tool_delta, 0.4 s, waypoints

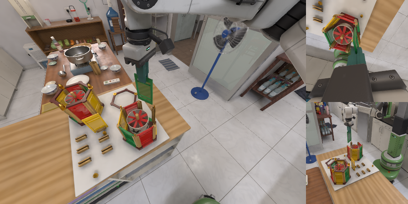R -35 233 297, 0 100 0, 49 0 87, 4. Base. Camera 1405, 0 78 62, 100 0 0

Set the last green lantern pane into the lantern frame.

R501507612500500500496 B500500500
